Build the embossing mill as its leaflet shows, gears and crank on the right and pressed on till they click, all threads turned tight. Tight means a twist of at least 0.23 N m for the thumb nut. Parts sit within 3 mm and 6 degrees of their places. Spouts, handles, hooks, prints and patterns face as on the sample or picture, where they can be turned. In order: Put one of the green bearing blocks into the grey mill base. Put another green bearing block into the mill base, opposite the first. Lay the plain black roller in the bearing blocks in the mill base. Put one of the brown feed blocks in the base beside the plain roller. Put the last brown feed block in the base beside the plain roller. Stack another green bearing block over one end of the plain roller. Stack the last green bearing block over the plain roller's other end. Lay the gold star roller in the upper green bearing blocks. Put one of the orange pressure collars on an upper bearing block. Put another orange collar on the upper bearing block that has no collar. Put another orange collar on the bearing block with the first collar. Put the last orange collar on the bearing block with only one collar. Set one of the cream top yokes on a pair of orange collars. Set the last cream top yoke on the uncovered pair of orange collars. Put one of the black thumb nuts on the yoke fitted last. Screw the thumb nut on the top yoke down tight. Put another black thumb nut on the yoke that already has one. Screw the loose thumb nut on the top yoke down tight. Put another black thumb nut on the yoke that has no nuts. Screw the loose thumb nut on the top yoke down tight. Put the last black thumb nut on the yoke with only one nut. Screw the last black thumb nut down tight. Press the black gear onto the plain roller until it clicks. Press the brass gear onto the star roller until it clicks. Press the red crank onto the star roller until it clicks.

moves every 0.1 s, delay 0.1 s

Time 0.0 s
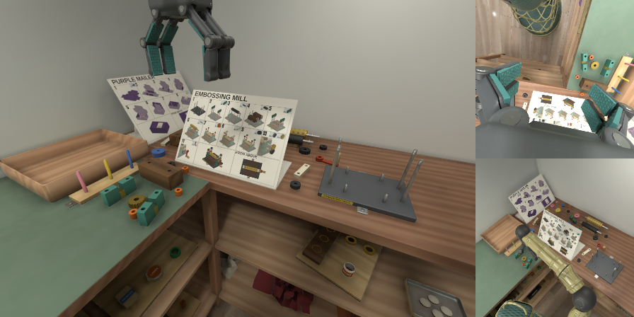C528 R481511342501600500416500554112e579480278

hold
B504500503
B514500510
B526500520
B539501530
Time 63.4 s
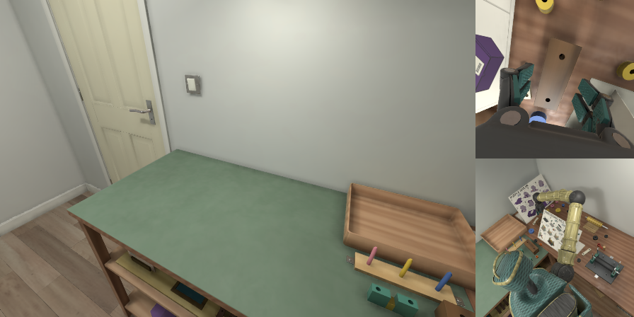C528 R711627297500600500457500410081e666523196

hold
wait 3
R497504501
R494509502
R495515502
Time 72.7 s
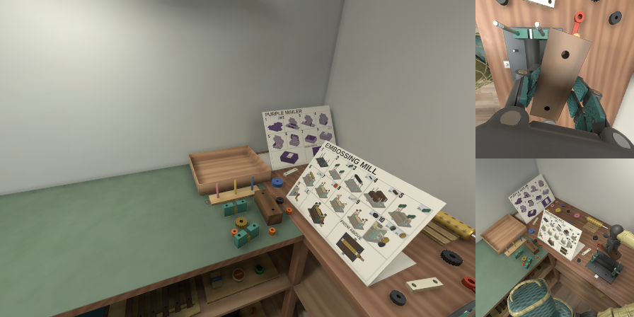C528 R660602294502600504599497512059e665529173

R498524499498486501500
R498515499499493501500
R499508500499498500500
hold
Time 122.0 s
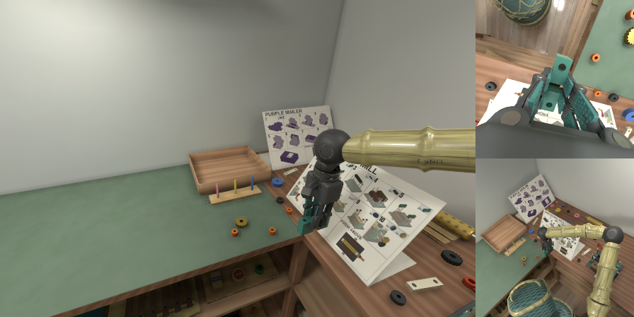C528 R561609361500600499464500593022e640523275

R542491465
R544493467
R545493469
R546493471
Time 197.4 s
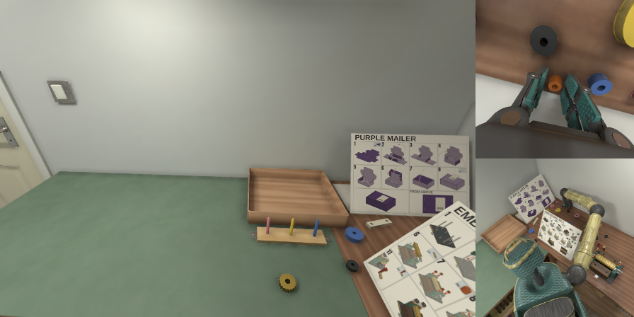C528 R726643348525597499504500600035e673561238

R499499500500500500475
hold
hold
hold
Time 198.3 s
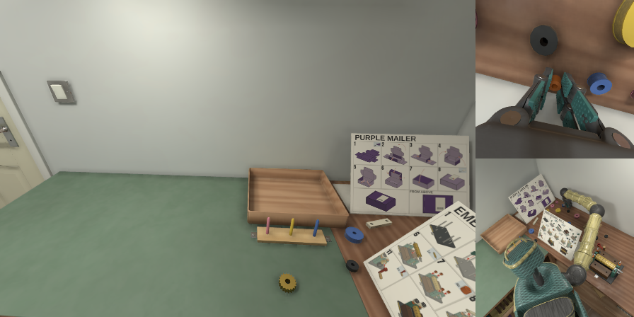C528 R726642348525597499504500600019e673560237

R493480497500501500500
R485474494
R477470492499502501500
R469466489499503501500
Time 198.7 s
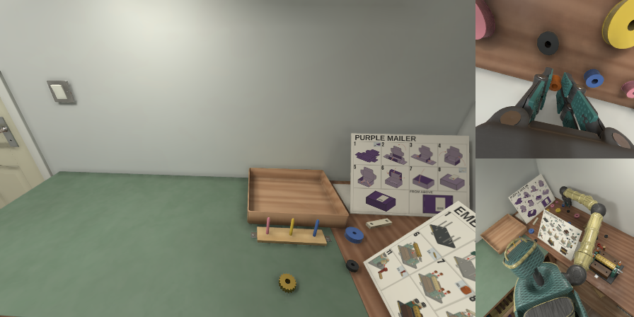C528 R721633346525597499505500600019e673555232

R462466487500504500500
R456469484500504500500
R453472483499503501500
R454476484499503501500
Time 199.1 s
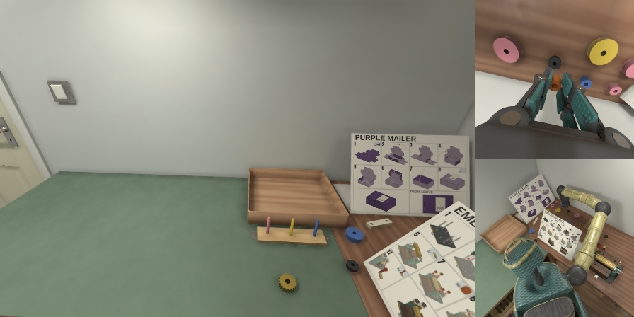C528 R705620340525597498510499599019e673546222

R456480485499503501500e500491483
R463483487499503502500
R471486490
R481491494
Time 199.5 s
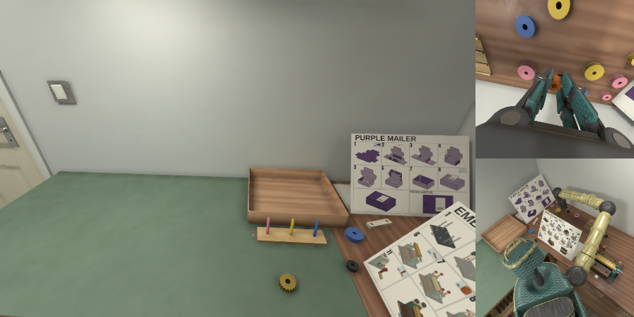C528 R689612335524597497514500599019e673543217

R489495497
R495497499
hold
hold
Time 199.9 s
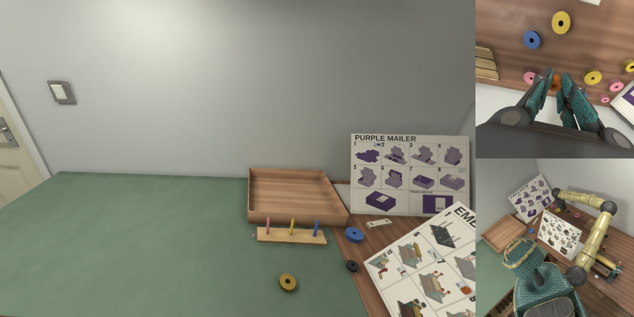C528 R684610333523597496514500599019e673542215

hold
B498500494
B494500485
B490500474
R500498497 B486500463
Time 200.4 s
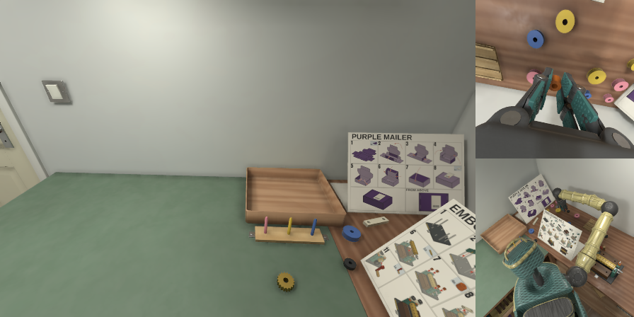C528 R684610332523597496514501599019e673541215

B483501453
R500499498 B479501444
B476501438
B474502432
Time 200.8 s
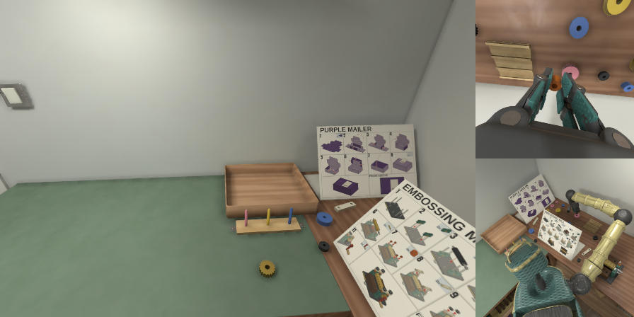C528 R684610332523597496514501599019e673542215

R499499499500501499500 B472502425
B470502423
B470502422
B470502420
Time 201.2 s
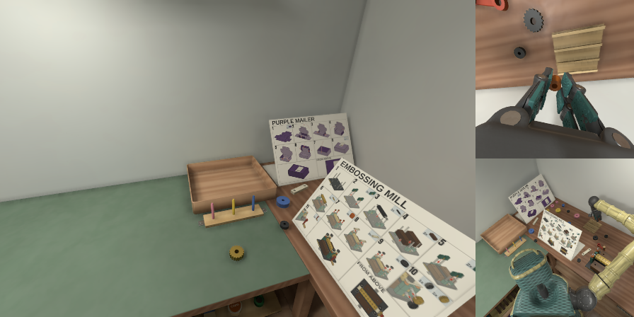C528 R684610332524597496515500599019e672542208

B470502421
B471502424
B473502429
B475502435
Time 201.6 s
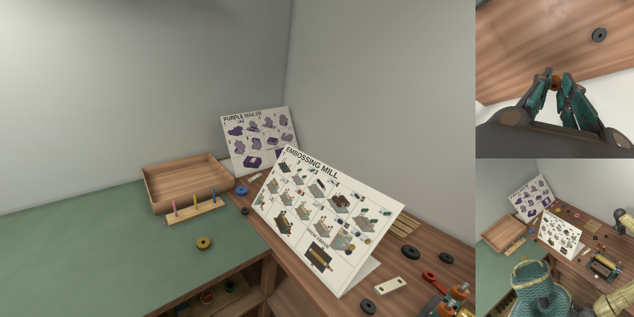C528 R684610332524597496515500599019e673542215

R498499502 B478502443
B481501451
B485501462
B489501471
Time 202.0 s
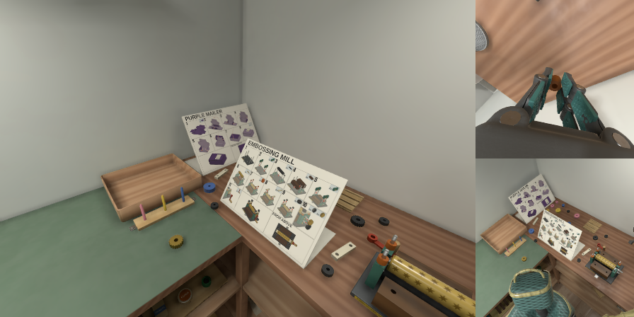C528 R684610332524597496515500599019e673542213

R499500502 B493501480
R499500502
R498500503500499500500
hold
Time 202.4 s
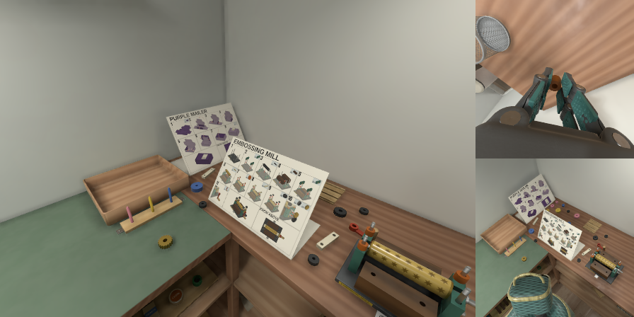C528 R684610332524597496515500599019e673542216

R499500501500500500500
hold
hold
hold
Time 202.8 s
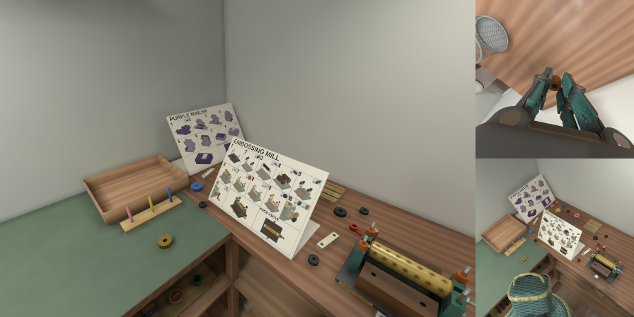C528 R684610333524597496515500599019e673542215

hold
hold
R495498499 B500500500
R489497496
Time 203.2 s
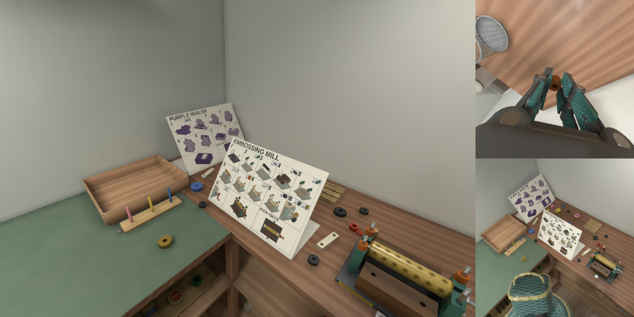C528 R684610333524597496515500599019e673542215

R479494492
R470491488500501500500
R460488485500502500500
R453487483500503501500
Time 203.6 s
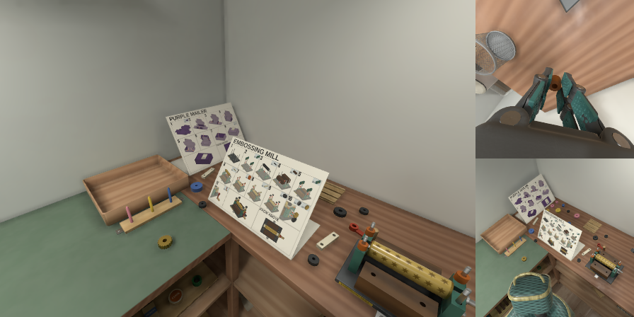C528 R674607329524597497515500599019e673540212

R450488482499503501500
R449490482499504501500
R448492483499504500500e497492498
R447493483499504500500
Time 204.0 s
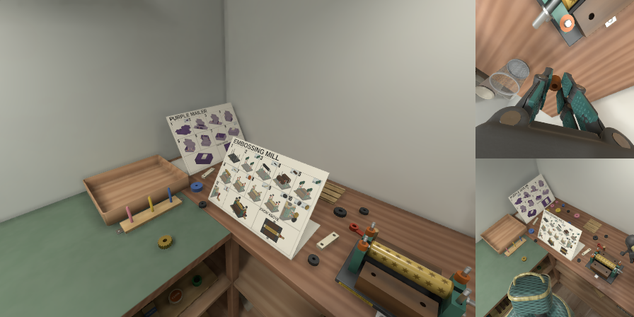C528 R653602321524597496520499598019e671535209

R449494483499503501500
R453494485500503501500
R461497487
R470500490499501501500
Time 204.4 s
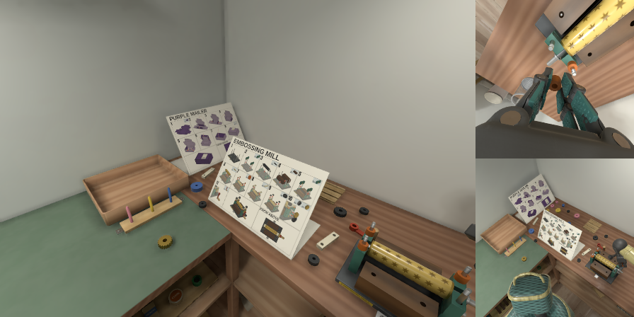C528 R631600314524597495525499597019e669530210

R481501494
R489501497
hold
hold
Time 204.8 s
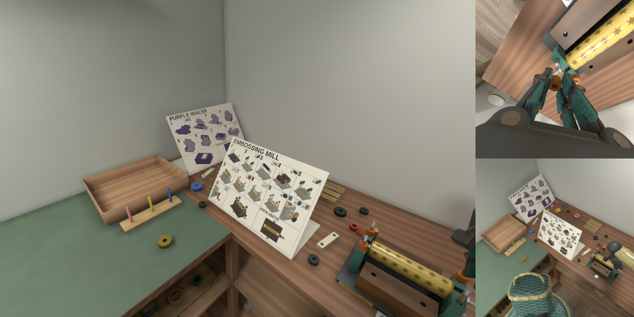C528 R625600312523597494525500597019e668529211

hold
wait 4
R498500500
R496501501500500501500
R494502501501500502500
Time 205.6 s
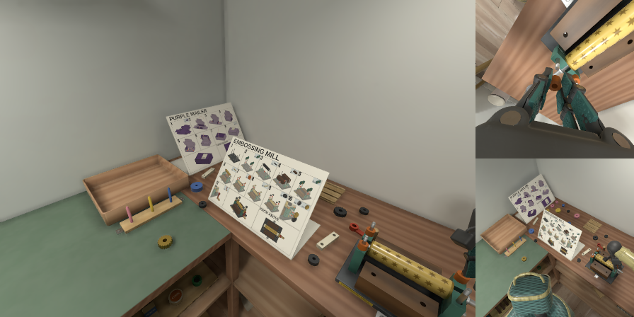C528 R625600312523597494525500597019e668529211

R494502501
R494502501501500502500
R494502501
R494503501500499502500
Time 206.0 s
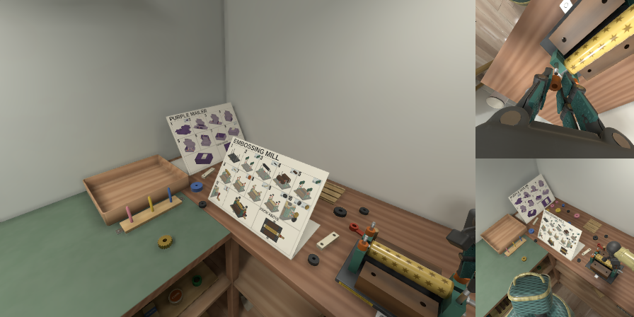C528 R622601312521598495525500597019e669529211

R496504501
R498505500
R500505500
R501505500
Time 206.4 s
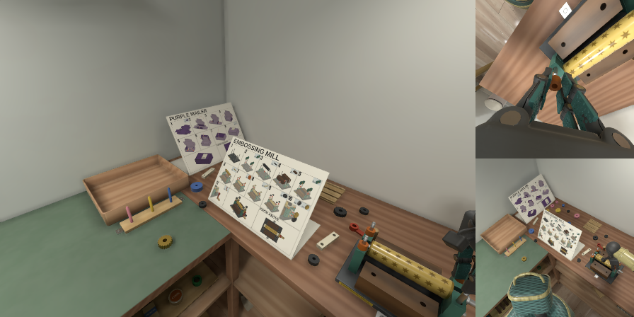C528 R621603312519598495524500597019e669530212

R501505500
R500505501499500500500e502504504
R500505502497500500500e501503508
R499505503497500500500
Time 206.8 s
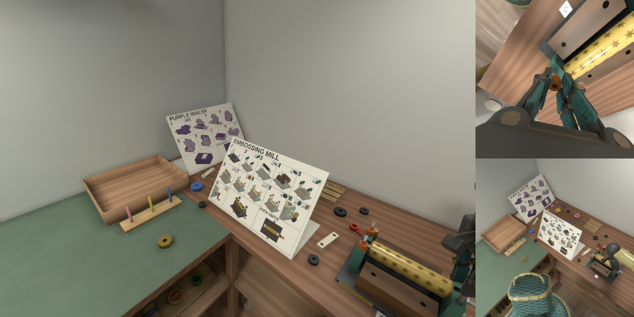C528 R621606312519598495524501597019e669531213

R499505502497500500500
R499505502
R499506502
R499506502
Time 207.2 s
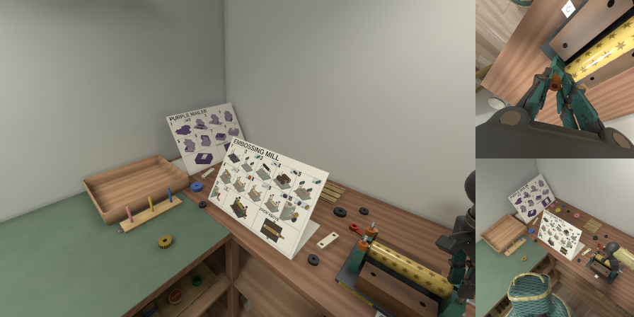C528 R621608313519598490524505597019e669531216

R500505501502500500500
R499504500503500500500
R499504500504500500500
R500505499503500500500
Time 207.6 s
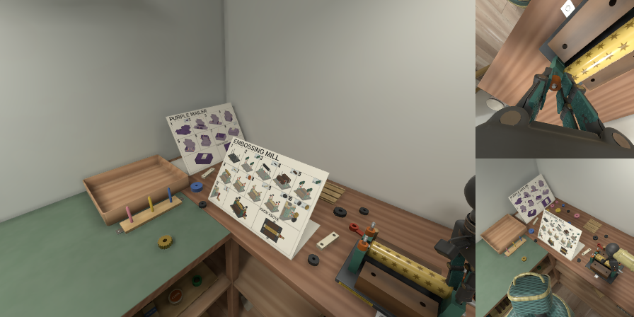C528 R621610313519598493524502597019e670533214

R499506499
R499506500
R500505501
R500505500
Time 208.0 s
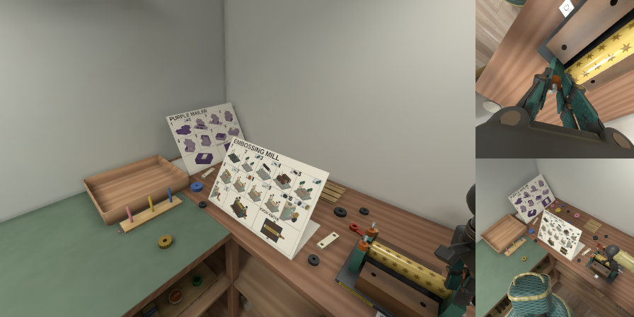C528 R621612312519598495524500597019e670534214

R499505500
R499506500
R500506500
R500505500
